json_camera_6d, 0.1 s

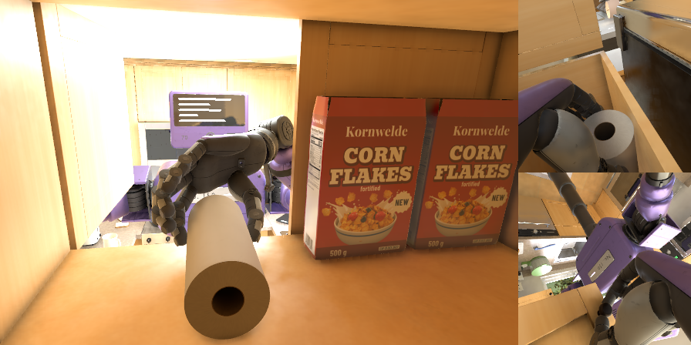R -430 -28 994, 99 -2 14, -12 33 94, 5, tips 29 61 194, 31 106 197, 11 79 110, -17 75 98, -39 74 89. L -71 100 559, 14 61 -78, 98 3 20, 108, tips 30 -23 219, 38 -147 221, 7 -168 219, -22 -169 213, -48 -170 185. Camera 310, 2 -96 -27
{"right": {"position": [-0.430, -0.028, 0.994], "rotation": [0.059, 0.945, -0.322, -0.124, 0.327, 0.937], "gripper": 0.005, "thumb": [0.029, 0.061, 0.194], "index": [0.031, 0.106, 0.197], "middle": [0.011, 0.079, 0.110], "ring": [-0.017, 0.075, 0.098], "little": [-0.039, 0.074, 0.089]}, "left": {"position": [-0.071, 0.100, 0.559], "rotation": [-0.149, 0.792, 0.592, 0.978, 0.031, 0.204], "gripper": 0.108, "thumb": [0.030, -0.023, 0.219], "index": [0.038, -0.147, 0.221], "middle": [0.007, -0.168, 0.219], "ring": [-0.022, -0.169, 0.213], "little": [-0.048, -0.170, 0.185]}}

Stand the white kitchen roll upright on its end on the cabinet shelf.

{"right": {"position": [-0.430, -0.027, 0.993], "rotation": [0.061, 0.944, -0.325, -0.123, 0.330, 0.936], "gripper": 0.000, "thumb": [0.031, 0.078, 0.188], "index": [0.034, 0.086, 0.188], "middle": [0.011, 0.078, 0.110], "ring": [-0.018, 0.075, 0.097], "little": [-0.038, 0.073, 0.089]}, "left": {"position": [-0.073, 0.092, 0.555], "rotation": [-0.143, 0.807, 0.572, 0.979, 0.033, 0.199], "gripper": 0.093, "thumb": [0.031, -0.031, 0.219], "index": [0.037, -0.138, 0.221], "middle": [0.007, -0.168, 0.219], "ring": [-0.022, -0.169, 0.213], "little": [-0.048, -0.170, 0.185]}}
